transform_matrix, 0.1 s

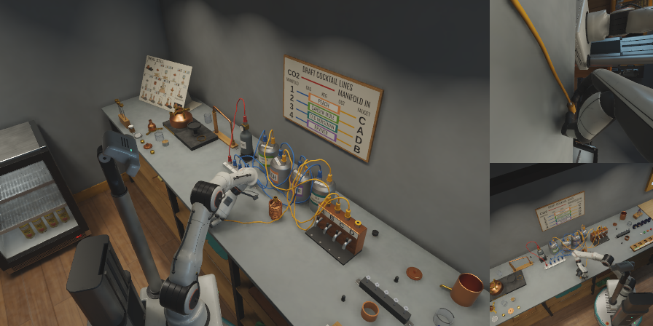R 201 488 805, -62 34 -71, -48 -88 -1, 13, tips 24 43 154, 24 93 156, 8 62 105, -14 57 94, -30 56 85. Base. Camera 226 -688 2029, 11 78 -61, 98 -19 -6
matrix: 0.627 -0.475 -0.617 0.201 -0.332 -0.880 0.340 0.488 -0.705 -0.009 -0.710 0.805; gripper: 0.013; thumb: 0.024 0.043 0.154; index: 0.024 0.093 0.156; middle: 0.008 0.062 0.105; ring: -0.014 0.057 0.094; little: -0.030 0.056 0.085
base: 0.000 0.000 0.000

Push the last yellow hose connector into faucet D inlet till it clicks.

matrix: 0.630 -0.473 -0.616 0.202 -0.330 -0.881 0.339 0.488 -0.703 -0.010 -0.711 0.804; gripper: 0.008; thumb: 0.025 0.046 0.154; index: 0.025 0.089 0.156
